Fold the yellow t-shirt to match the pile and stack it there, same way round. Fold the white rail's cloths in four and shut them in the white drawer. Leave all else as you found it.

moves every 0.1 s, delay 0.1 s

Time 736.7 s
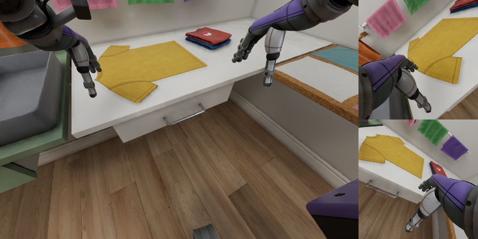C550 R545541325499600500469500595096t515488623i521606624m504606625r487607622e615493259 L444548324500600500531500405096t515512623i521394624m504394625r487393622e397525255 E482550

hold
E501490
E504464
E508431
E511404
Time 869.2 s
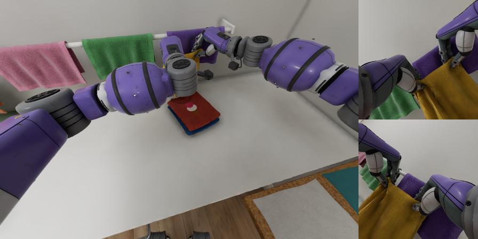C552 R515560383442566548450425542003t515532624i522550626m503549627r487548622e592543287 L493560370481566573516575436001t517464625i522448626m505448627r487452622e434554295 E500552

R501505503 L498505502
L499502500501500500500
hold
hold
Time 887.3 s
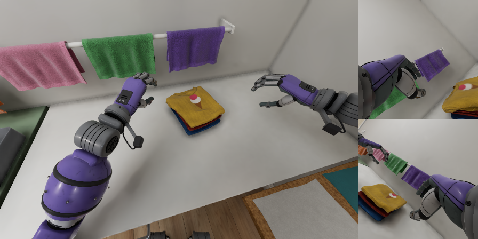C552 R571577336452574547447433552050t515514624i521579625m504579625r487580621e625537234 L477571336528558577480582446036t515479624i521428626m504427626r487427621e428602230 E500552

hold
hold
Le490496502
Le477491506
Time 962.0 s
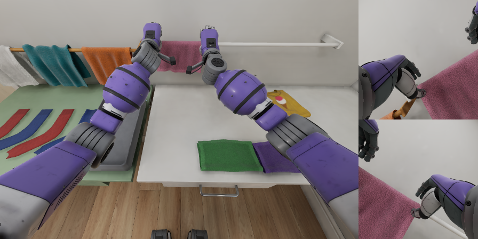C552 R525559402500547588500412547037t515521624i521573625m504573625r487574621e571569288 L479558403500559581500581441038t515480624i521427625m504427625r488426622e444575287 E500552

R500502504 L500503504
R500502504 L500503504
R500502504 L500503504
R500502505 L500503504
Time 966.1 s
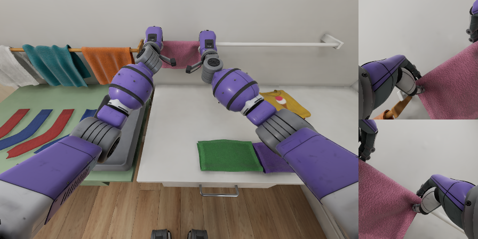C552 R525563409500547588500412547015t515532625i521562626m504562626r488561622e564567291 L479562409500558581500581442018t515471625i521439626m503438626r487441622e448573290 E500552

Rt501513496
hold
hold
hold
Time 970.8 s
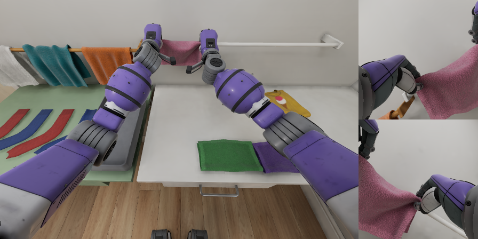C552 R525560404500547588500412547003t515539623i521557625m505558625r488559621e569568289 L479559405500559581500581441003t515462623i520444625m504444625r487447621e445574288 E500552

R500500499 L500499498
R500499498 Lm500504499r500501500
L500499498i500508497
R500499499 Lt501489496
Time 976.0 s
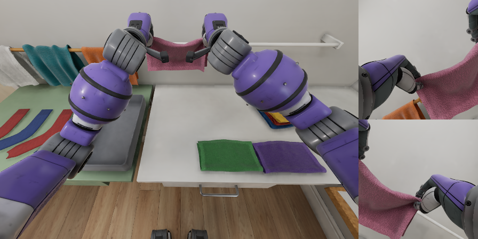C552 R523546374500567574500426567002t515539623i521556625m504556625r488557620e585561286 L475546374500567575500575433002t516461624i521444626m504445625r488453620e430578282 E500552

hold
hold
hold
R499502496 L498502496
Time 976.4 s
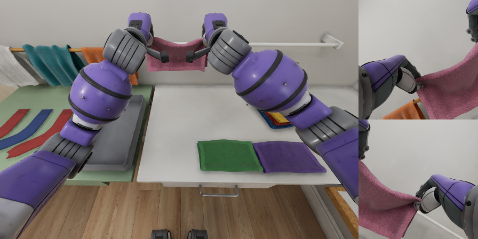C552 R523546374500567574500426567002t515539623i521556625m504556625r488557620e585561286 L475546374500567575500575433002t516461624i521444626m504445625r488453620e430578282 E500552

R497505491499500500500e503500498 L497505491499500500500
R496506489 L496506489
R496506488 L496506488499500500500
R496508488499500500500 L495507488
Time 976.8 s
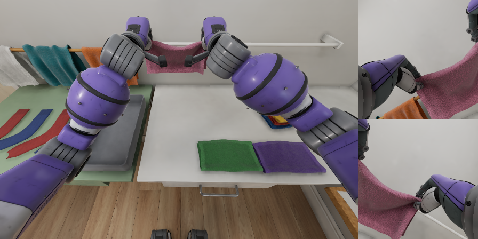C552 R521548370500567574500426567002t515539623i521556625m504556625r488557620e585562285 L474548370500567574500574433002t516461624i521444626m504445625r488453620e428580279 E500552

R496508488 L495509488499500500500
R496509487499500500500 L495509487
R496510486498500500500 L496509486498500500500
R496510486 L496510486
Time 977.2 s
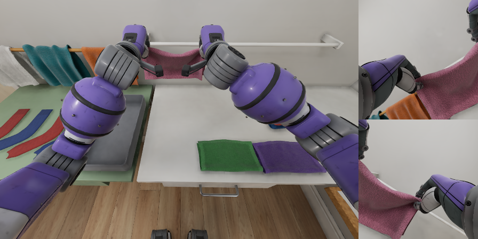C552 R520552364500569573500427569002t515539623i521556625m504556625r488557620e585565284 L472552364500569573500573431002t516461624i521444626m504445625r488453620e425583275 E500552

R496510486499500500500 L496511486
R495512485499500500500 L495512485499500500500
R495513485 L495512485498500500500
R496513485499500500500e501505496 L495512485
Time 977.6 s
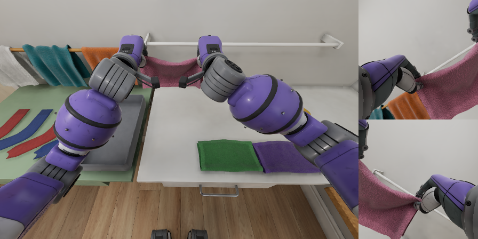C552 R517557357500570572500428570002t515539623i521556625m504556625r488557620e585568281 L470557357500570571500571430002t516461624i521445626m504445625r488453620e422586269 E500552

R496514485498500500500 L495514485
R496514485498500500500 L495515485499499500500e490505485
R496515485498500500500 L496515485498500500500e491504485
R496516485 L496516486498500500500e492505483
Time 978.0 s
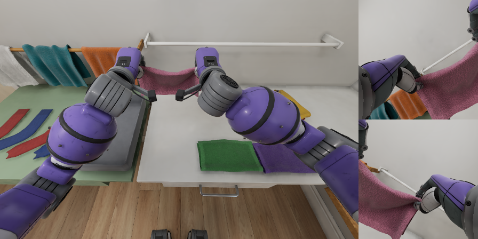C552 R516563351500571570500430571002t515539623i521556625m504556625r488557620e586571279 L468563351500571570500570429002t516461624i521445626m504445625r488453620e418588262 E500552

R497516486499500500500 L496516486498500500500
R497517486498500500500 L497517486
R497519486 L497518486498500500500
R497518487498500500500 L497518487
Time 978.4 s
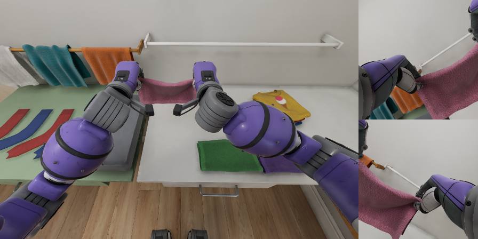C552 R515570345500573569500431573002t515539623i521556625m504556625r488557620e586575275 L466570345500573569500569427002t516461624i521445626m504445625r488453620e415591254 E500552

R498519488 L497519488498500500500
R498520489498500500500 L497520489
R498521489498500499500e501506492 L498520489498500500500
R498521490497500499500e502505493 L499521490497500501500
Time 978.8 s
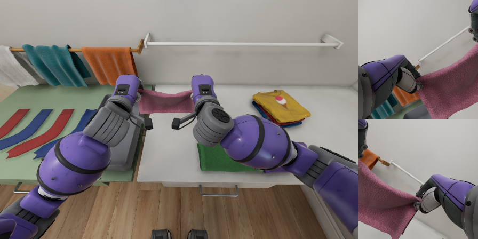C552 R514579340500575567500433575002t515539623i521556625m504556625r488557620e586579271 L465578340500574567500567426002t516461624i521445626m504445625r488453620e413593246 E500552

R499522491497500500500e502506492 L500522491497500500500
R500525492497500500500e502507490 L499525492497500500500
R500525493497500500500e502507490 L500525493497500500500
R500525493497500500500e502507490 L500526493497500500500
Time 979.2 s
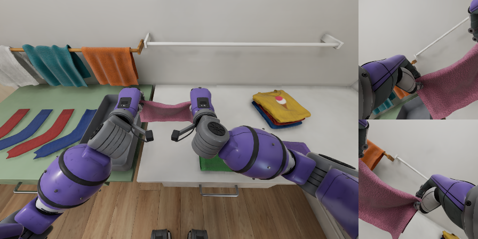C552 R513589336500577563500437577002t515539623i521556625m504556625r488557620e587582267 L465589337500577564500564423002t516461624i521445625m504445625r488453620e412594239 E500552

R500525493497500500500e502506490 L501526493497500500500
R501526492497500500500e502506490 L501525492497500500500
R501524492497500500500e502506491 L501524491497500500500
R500523490497500500500e501506491 L500523491497500500500
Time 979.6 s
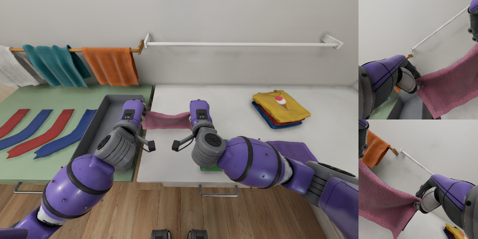C552 R514601332500580560500440580002t515539623i521556625m504556625r488557620e587584263 L465601332500580560500560420002t516461624i521445625m504445625r488453620e413595233 E500552

R500521489497500500500e501505491 L500521490497500500500
R500520487497500500500e501505490 L500521487496500500500
R500519486497500500500e501505490 L500519486496500500500
R500519484497500500500e502505490 L500519484497500500500
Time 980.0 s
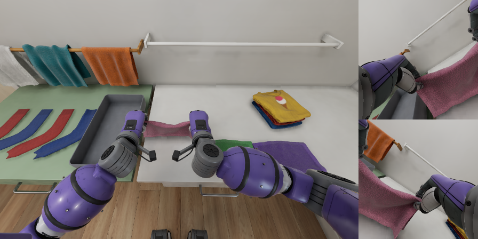C552 R514608328500582557500443582002t515539623i521556625m504556625r488557620e588587259 L465608328500583556500556417002t516461624i521445625m504445625r488453620e412595227 E500552

R501518484496500500500 L500518484497500500500
R500517484496500500500 L500517484497500500500
R500515484497500500500 L500515484497500500500e497497488
R500515484497500500500 L500515484496500500500e496496489
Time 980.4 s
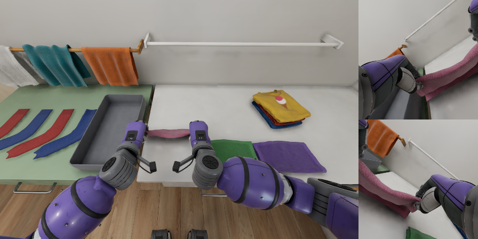C552 R514617320500585552500448585001t515539623i521555625m504556625r488557620e588588255 L465617320500585552500552415002t516462624i521445625m504445625r488453620e412595221 E500552

R500514483497500500500 L500514484496500500500e497497488
R500513484496500500500 L500513484497500500500e499498488
R500512484496500500500 L500512484497500500500
R500511484497500500500 L500511484497500500500
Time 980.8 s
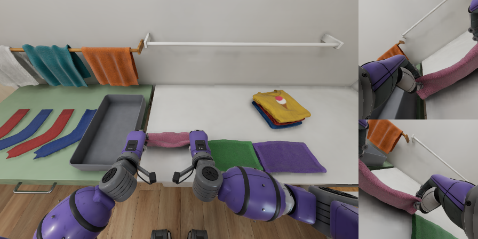C552 R514622313500588548500452588001t515539623i521555625m504555625r488557620e589590251 L465622313500588548500548412002t516462624i521445625m504445625r488453620e411594215 E500552

R500512484497500500500 L500511485497500500500
R500511485497500500500 L500511485496500500500
R500510487497500500500 L500511486496500500500
R500510487497500500500e501501496 L500510486497500500500
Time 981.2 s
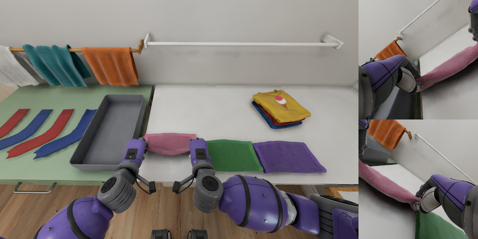C552 R514626307500590544500456590001t515539623i521555625m504555625r488557620e589591247 L465626307500590544500544410002t516462624i521445625m504445625r488453620e410593211 E500552

R500509487497500500500e501500496 L500509487497500500500
R500508487497500500500e500501495 L500508488497500500500
R500508487497500500500 L500509488
R501508489 L500508488498500500500
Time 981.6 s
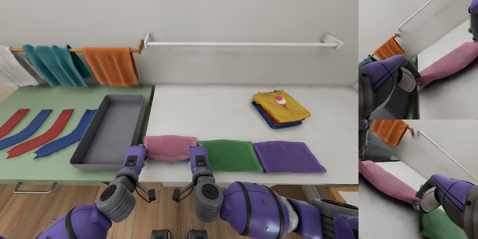C552 R514630301500591540500460591001t515539623i521555625m504555625r488557620e589592245 L465630301500591541500541409002t516462624i521445625m504445625r488453620e410591207 E500552

R501507490498500500500 L501507489497500500500
R500507490497500499500 L500506491
R500506491 L500506492498500500500
R500503495499500500500
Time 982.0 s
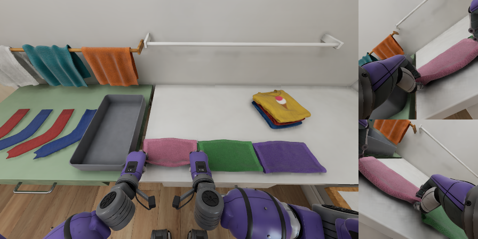C552 R514633297500593538500462593001t515539623i521555625m504555625r488557620e589592243 L465633297500593538500538407002t516462624i521445625m504445625r488453620e410590204 E500552

L500501498
hold
hold
R499500499499500500500i499489496 L500500499499500500500i499514495r500499500
R500500498498500500500t502510496i499497498m500500499r500505501 L500500498498500500500t501489495i500505497m500499499r499492502
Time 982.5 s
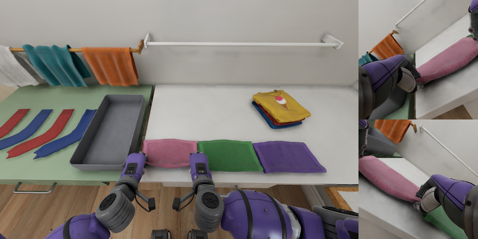C552 R514633297500593537500463593001t515539623i521555625m504555625r488557620e589592243 L465633297500593537500537407002t516462624i521445625m504445625r488453620e410590204 E500552

R500499498498500500500t500492500i500511501m500513501r500512501 L500499498498500500500t500507500i500490500m500487501r499482502
R500499498498500500500t500479501i500520501m500517501r500517501 L500499498498500500500t499520500i500482500m500484500r499473502
R500499498497500500500t500476501i500521500m501516500r500512501 L500500498497500500500t499523501i500478500m500480500r500481500
R500500498497500500500t500484501i500512500m500512500r500509500 L500500498497500500500i500486500m500488500
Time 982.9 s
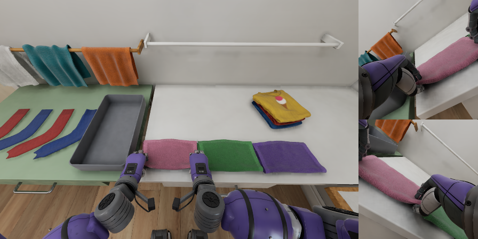C552 R514632295500594533500467594037t515523624i521576625m504573625r488574622e589592243 L465633296500594533500533406038t515479624i521425625m504426625r487426622e409590205 E500552

R500501498497500500500t500488501m500506500 L500500498497500500500t500508500r500495499e497499505
R500501498t500490501 L500500498t500506500i500499500e497499504
R500501498498500500500t500490501 L500500498498500500500
R500502497497500500500t500490500 L500500498498500500500
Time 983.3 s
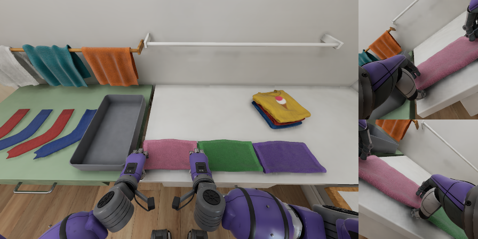C552 R514632295500595531500469595043t515519624i521578625m504577625r488578621e590592243 L465633295500595530500530405045t515483624i521422625m504423625r487423622e408590206 E500552

R501502497 L500500498498500500500t501504501
R501502497498500499500t500491500 L500500498497500500500
R500502497497500499500 L500499498
R500501498497500500500 L500499498498500500500
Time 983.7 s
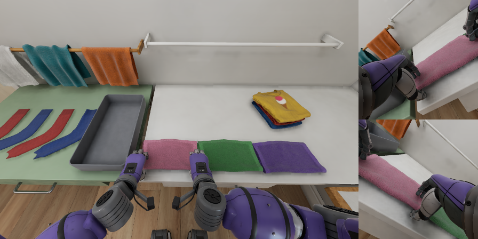C552 R514632294500596527500473596047t515515624i521578625m504577625r488578621e589592243 L465633293500596527500527404048t515486625i521422625m504423625r487422622e408590207 E500552

R500501498498500500500t499495501 L500500498498500500500t500499500
R501501498498500500500 L500500499498500500500t500498500
R500501498498500500500t499498501 L500499499497500500500
R500501498498500500500 L500499498
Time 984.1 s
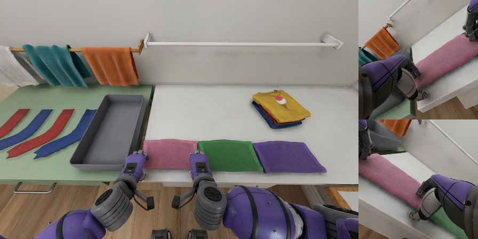C552 R514632293500597524500476597049t515513625i521578625m504577625r488578621e590592243 L465633293500597524500524403047t516485625i521422625m504423625r487422622e407590208 E500552

Rt500499500 L500500499499500500500
Rt500499500
Rt500500499
Rt500501500
R501500500 L500499500
R500497500t500502500 L500496500
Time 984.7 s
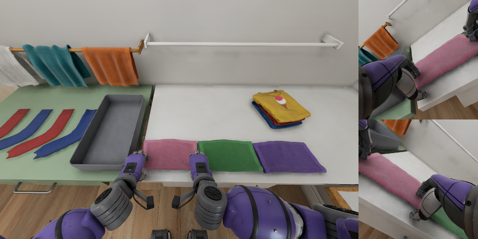C552 R514632292500597523500477597049t515514625i521578625m504577625r488578621e590592243 L465632292500597523500523403047t516485625i521422625m504423625r487422622e407590208 E500552

R500493499501500500500t500502500e500499504 L500493499501500500500
R500490499502500500500t500502500 L500491499502500500500
R500489500502500500500 L500489499502500500500
R500488500502500500500 L500488499502500500500
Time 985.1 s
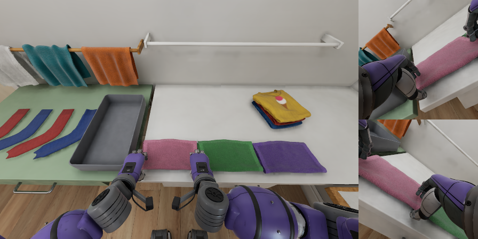C552 R514629292500597525500475597046t515516625i521578625m504577625r488578621e590592244 L465628292500597525500525403047t516485625i521422625m504423625r487422622e407589207 E500552

R500487500503500500500 L500488500503500500500
R501487501504500500500 L501487502504500500500
R502488503504500500500 L502487503504500500500
R503489505504500500500 L504489504504500500500
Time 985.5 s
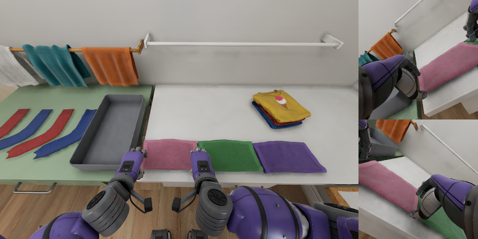C552 R514623293500596529500471596046t515516625i521578625m504577625r488578621e590591244 L466623293500596529500529404047t516485625i521422625m504423625r487422622e407589206 E500552

R503490506504500500500 L504490506504500500500
R503492505503500500500 L503492506503500500500
R503493505502500500500 L502494505502500500500e501502505
L502496502e500501504
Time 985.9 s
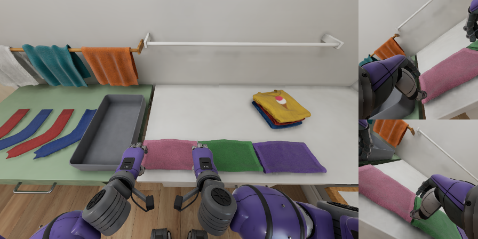C552 R516619295500594534500466594046t515516625i521578625m504577625r488578621e591590245 L467619295500594534500534406047t516485625i521422625m504423625r487422622e408590207 E500552

hold
L500500500
hold
B499500500
B492498500
B478495501
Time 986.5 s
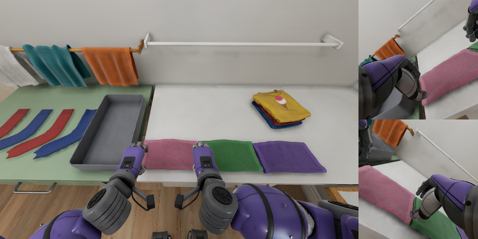C552 R516619295500594534500466594046t515516625i521578625m504577625r488578621e592590244 L467619295500594534500534406047t516485625i521422625m504423625r487422622e409590207 E500552

B462491501
R501498495501500500500 B451489501
B445488501
B445488502
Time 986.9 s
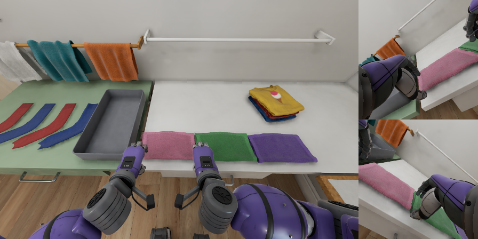C552 R516619295500594534500466594046t515516625i521578625m504577625r488578621e591590245 L467619295500594534500534406047t516485625i521422625m504423625r487422622e408590208 E500552

B451489502
B460491501
B474494500
hold
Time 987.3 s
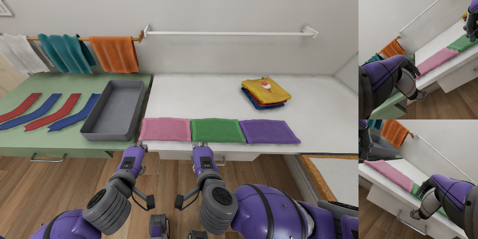C552 R516619296500594535500465594046t515516625i521578625m504577625r488578621e591590246 L467619296500594534500534406047t516485625i521422625m504423625r487422622e408591209 E500552

hold
hold
hold
hold
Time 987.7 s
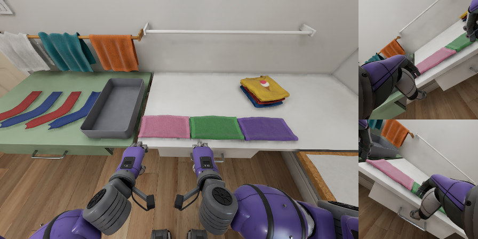C552 R516619295500594534500466594046t515516625i521578625m504577625r488578621e592590244 L467619295500594534500534406047t516485625i521422625m504423625r487422622e408590207 E500552

hold
L500500501
hold
hold
